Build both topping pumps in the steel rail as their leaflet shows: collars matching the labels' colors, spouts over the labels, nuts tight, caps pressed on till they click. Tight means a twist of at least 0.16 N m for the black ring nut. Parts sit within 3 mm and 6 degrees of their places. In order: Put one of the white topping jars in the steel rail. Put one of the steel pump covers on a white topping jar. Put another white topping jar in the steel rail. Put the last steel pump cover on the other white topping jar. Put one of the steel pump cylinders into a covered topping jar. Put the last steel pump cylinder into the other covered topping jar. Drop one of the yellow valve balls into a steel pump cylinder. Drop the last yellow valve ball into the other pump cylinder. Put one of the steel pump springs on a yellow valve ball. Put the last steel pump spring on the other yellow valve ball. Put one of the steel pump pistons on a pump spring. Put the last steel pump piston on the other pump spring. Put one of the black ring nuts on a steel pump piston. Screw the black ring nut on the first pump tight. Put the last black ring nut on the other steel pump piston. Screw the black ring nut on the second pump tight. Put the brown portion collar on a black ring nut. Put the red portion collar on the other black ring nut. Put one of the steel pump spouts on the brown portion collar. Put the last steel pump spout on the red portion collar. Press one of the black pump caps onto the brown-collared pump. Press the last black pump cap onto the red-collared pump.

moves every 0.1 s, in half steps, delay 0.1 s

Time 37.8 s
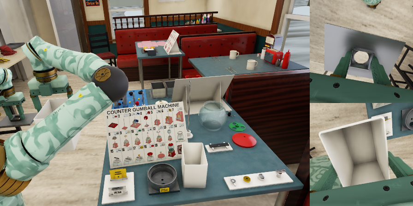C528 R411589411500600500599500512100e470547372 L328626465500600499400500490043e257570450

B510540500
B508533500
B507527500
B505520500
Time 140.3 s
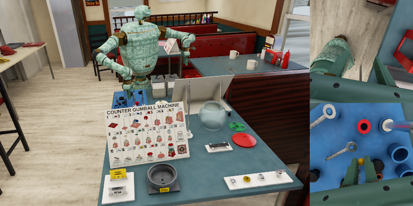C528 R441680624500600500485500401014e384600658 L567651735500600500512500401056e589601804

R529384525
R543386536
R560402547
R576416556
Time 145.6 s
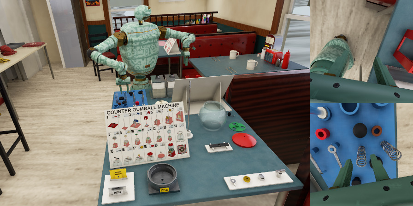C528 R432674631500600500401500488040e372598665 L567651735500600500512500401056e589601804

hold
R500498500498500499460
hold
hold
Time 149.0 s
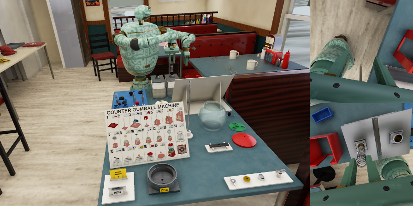C528 R531628670500600500401500489022e460584664 L567651735500600500512500401056e589601804

hold
R498500499
hold
hold
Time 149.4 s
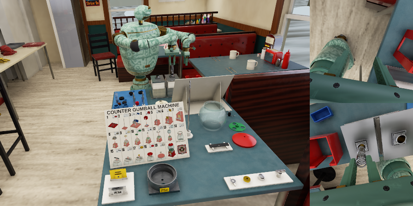C528 R531631670500600500401500489022e460586664 L567651735500600500512500401056e589601804

hold
hold
R497500501
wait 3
R500502500
R498506499
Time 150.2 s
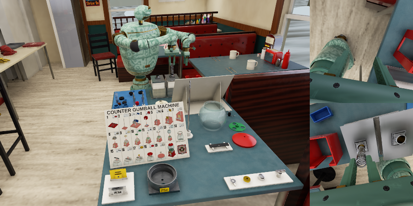C528 R531631669500600500401500489022e460587664 L567651735500600500512500401056e589601804

R497508501
R497510501
R498510499
R500510500
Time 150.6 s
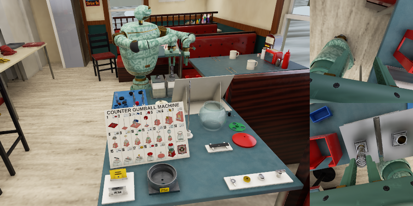C528 R530633669500600500401500489022e459588664 L567651735500600500512500401056e589601804

R500506500
hold
R500498500
hold
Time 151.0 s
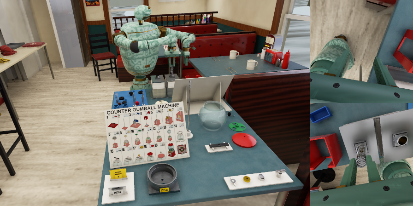C528 R530634669500600499401500489022e459588664 L567651735500600500512500401056e589601804

hold
hold
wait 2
R499490502
R497480501
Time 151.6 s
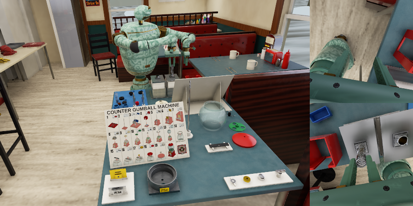C528 R530634669500600500401500489022e459588664 L567651735500600500512500401056e589601804

hold
R499494502
hold
hold
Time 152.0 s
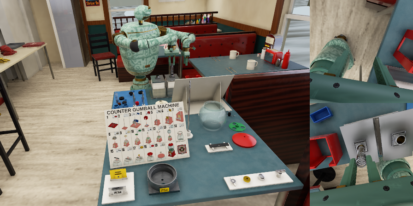C528 R530631669500600500401500489022e459587664 L567651735500600500512500401056e589601804

hold
R499496502
hold
R500502500
R500508500
R500512500
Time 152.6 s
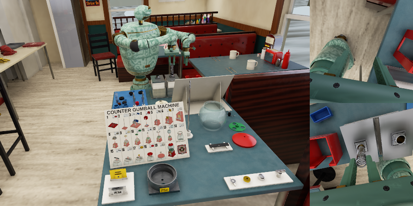C528 R530631669500600500401500489022e459587664 L567651735500600500512500401056e589601804

R499510502
R499510502
R500510500
hold
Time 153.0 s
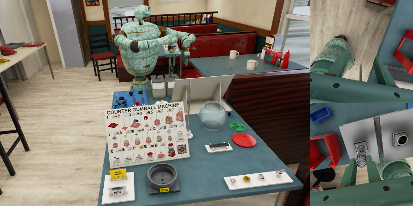C528 R530634669500600500401500489022e459588664 L567651735500600500512500401056e589601804

hold
hold
R497520501
R497542501
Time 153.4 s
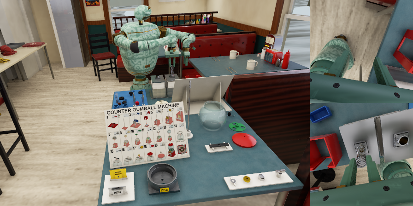C528 R531635669500600500401500489022e459589664 L567651735500600500512500401056e589601804

R500556500
R500556500
R499552502
R499542502
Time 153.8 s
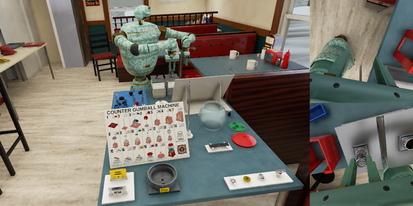C528 R530645669500600500401500489022e459595664 L567651735500600500512500401056e589601804

R499524502
R500508500
hold
hold
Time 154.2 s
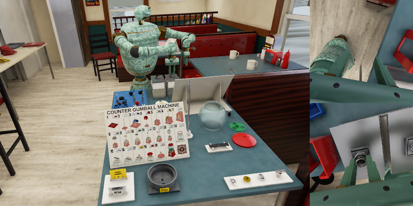C528 R530651669500600500401500489022e459599665 L567651735500600500512500401056e589601804

R499500502502500501510
hold
hold
hold
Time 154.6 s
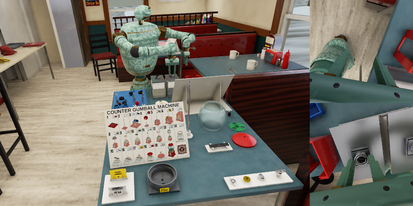C528 R530651669500600500401500489032e459599665 L567651735500600500512500401056e589601804

R499496502
R499484502
R496470500
R487454494
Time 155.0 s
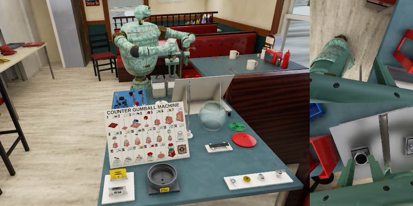C528 R530650670499600500401500489032e459598665 L567651735500600500512500401056e589601804

R470450491500498500508
R442464480
R416490472500500500500
R397512462e399522458
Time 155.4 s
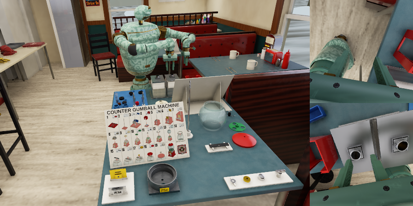C528 R524641667500600500401500488040e453593660 L567651735500600500512500401056e589601804

R384526459
R378532457
R377532456
R378532457
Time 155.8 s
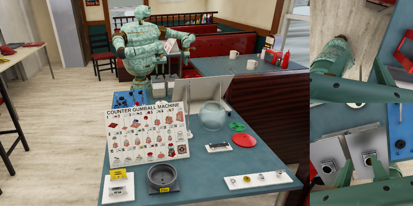C528 R502645659501600500401501488040e430597652 L567651735500600500512500401056e589601804

R377532456
R378532457
R380530458
R378530457
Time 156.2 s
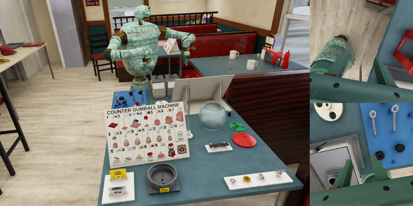C528 R479651651500600500401500488040e404599652 L567651735500600500512500401056e589601804

R378532457
R378532457
R378530457500500500500
R381528457
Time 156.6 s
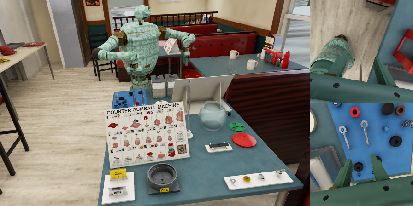C528 R451658641500600500401500488040e381598659 L567651735500600500512500401056e589601804

R384530459
R388528461500502500500
R399524465
R423518473
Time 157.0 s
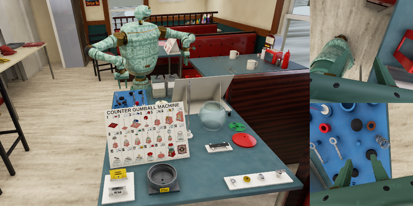C528 R429664634500600500401500488040e366593668 L567651735500600500512500401056e589601804

R448512482
R473506490
hold
hold
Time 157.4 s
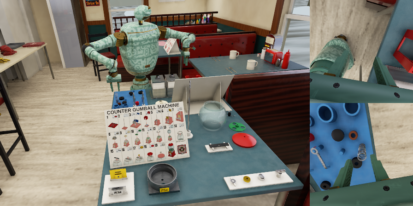C528 R414667629500600500401500489040e361591672 L567651735500600500512500401056e589601804

hold
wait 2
R502500501
hold
hold
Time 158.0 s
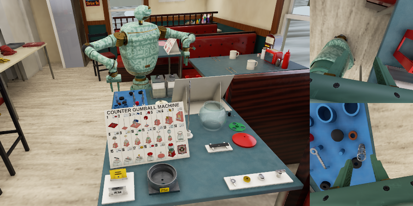C528 R414667629500600500401500489040e361591672 L567651735500600500512500401056e589601804

hold
R501516503
R501532503
R499536502
R497528501
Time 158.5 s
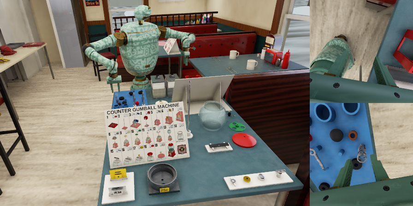C528 R415670629500600500401500489040e362592671 L567651735500600500512500401056e589601804

R499516502
hold
hold
R500500500500500500460
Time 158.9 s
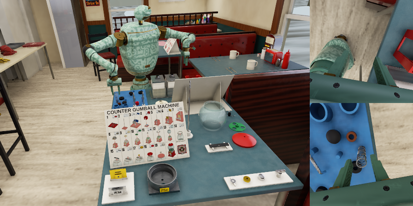C528 R414675629500600500401500489040e363593671 L567651735500600500512500401056e589601804

hold
hold
hold
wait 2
R499476502
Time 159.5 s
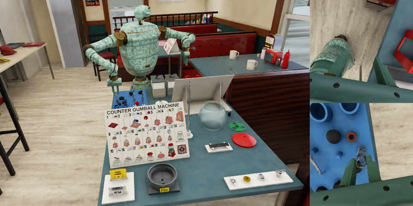C528 R414675629500600500401500489022e363593671 L567651735500600500512500401056e589601804

R499454502
R500446500
R500452500
R505454503
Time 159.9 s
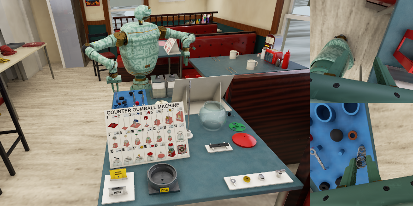C528 R414668629500600500401500489022e361591672 L567651735500600500512500401056e589601804

R514454508
R539456520
R568456531
R592458541
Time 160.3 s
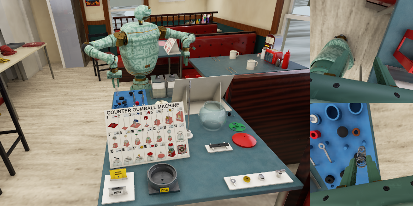C528 R417659630500600500401500489022e361589672 L567651735500600500512500401056e589601804

R602456547500498500500
R606456549e564514455
R608456550
R610454550
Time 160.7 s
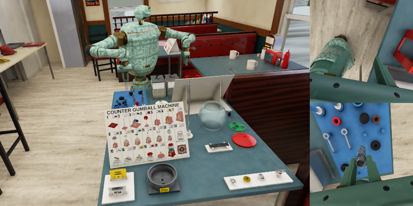C528 R436651638500600500401500488022e371593664 L567651735500600500512500401056e589601804

R608456550
R606456549500500500500
R606456549
R607456548
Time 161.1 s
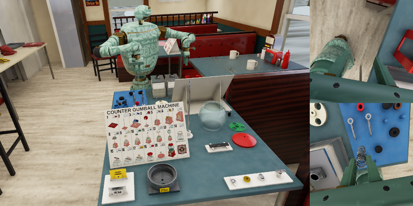C528 R462640650500600500401500488022e391594655 L567651735500600500512500401056e589601804

R609454549
R606456549500500500500
R600460548
R583472540
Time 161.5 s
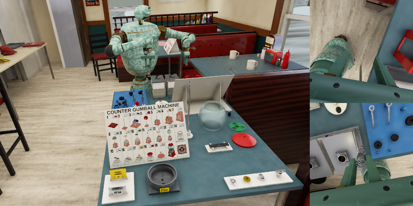C528 R485631660500600500401500488022e415591650 L567651735500600500512500401056e589601804

R562488529
R539512517
R519526507
R505522503
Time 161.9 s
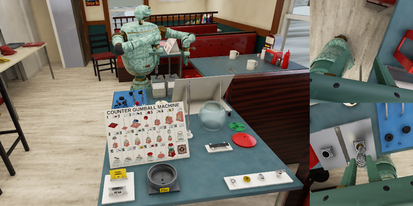C528 R499629666500600500401500489022e430589652 L567651735500600500512500401056e589601804

hold
hold
R500498500
R500500500
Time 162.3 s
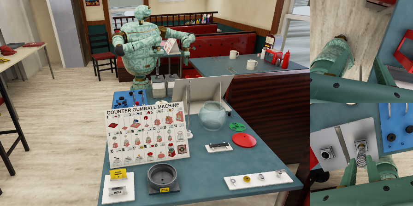C528 R499631666500600500401500488022e431591652 L567651735500600500512500401056e589601804

R500504500
R498508499
R498510499
R499510502
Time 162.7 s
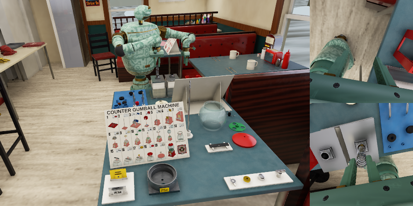C528 R500633666500600500401500488022e431592652 L567651735500600500512500401056e589601804

R499510502
R499508502
hold
R500502500
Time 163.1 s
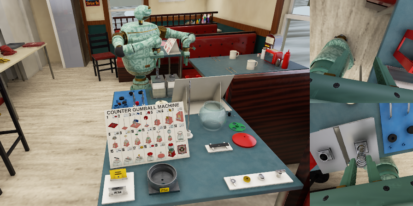C528 R499635666500600500401500488022e430593652 L567651735500600500512500401056e589601804

hold
hold
R499518502
R499540502
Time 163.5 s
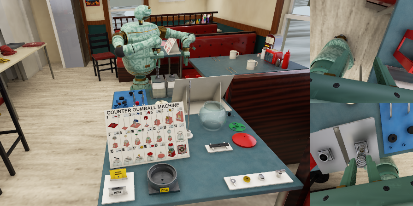C528 R500635666500600500401500488022e430593652 L567651735500600500512500401056e589601804

R498556499
R498556499
R500552500
R500542500
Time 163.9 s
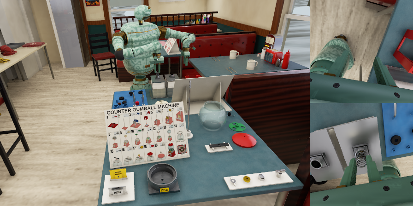C528 R499647666500600500401500488022e430599653 L567651735500600500512500401056e589601804

R500524500
hold
hold
hold
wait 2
